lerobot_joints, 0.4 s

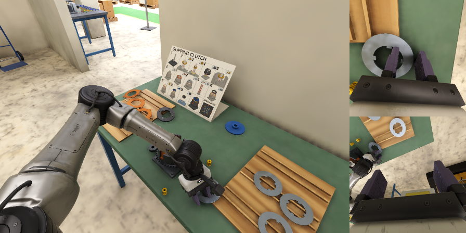R joints 129 7 -104 66 -52 99 -123, 534 1 437, 0 0 -100, 0 -100 0, 94. L joints 85 67 -108 122 -94 49 -39, 419 256 22, 9 -40 -91, -99 0 -10, 34. Torso joints 305. Base. Camera 204 72 614, 39 65 -65, 86 -52 0
{"right_j1.pos": 128.5, "right_j2.pos": 7.3, "right_j3.pos": -103.9, "right_j4.pos": 65.9, "right_j5.pos": -52.0, "right_j6.pos": 98.7, "right_j7.pos": -123.2, "right_grip.pos": 100, "left_j1.pos": 84.9, "left_j2.pos": 67.0, "left_j3.pos": -108.0, "left_j4.pos": 121.9, "left_j5.pos": -93.8, "left_j6.pos": 49.4, "left_j7.pos": -39.0, "left_grip.pos": 37, "t1.pos": 305.4, "forward.pos": 0.0, "left.pos": 0.0, "turn_left.pos": 0.0}

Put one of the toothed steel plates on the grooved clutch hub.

{"right_j1.pos": 128.5, "right_j2.pos": 7.3, "right_j3.pos": -103.9, "right_j4.pos": 65.9, "right_j5.pos": -52.0, "right_j6.pos": 98.7, "right_j7.pos": -123.2, "right_grip.pos": 100, "left_j1.pos": 84.8, "left_j2.pos": 67.1, "left_j3.pos": -108.0, "left_j4.pos": 121.9, "left_j5.pos": -93.8, "left_j6.pos": 49.4, "left_j7.pos": -39.1, "left_grip.pos": 14, "t1.pos": 305.4, "forward.pos": 0.0, "left.pos": 0.0, "turn_left.pos": 0.0}
